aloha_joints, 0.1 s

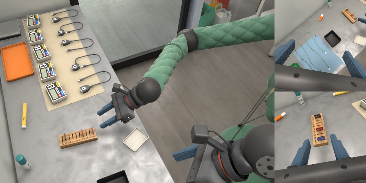R joints 69 -6 -71 90 -157 73 52, 765 434 92, 68 49 -55, 59 -81 0, 46. L joints 70 115 -39 127 -86 74 7, 471 656 372, 66 17 -73, -9 -95 -30, 110. Torso joints 492. Camera 472 851 892, 21 -57 -79, -94 -35 0
[1.221, 2.014, -0.672, 2.210, -1.502, 1.294, 0.126, 1.00, 1.198, -0.110, -1.243, 1.565, -2.744, 1.265, 0.899, 0.42, 0.492]

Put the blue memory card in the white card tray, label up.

[1.220, 2.013, -0.668, 2.208, -1.500, 1.297, 0.125, 1.00, 1.230, -0.103, -1.301, 1.532, -2.724, 1.213, 0.945, 0.42, 0.490]
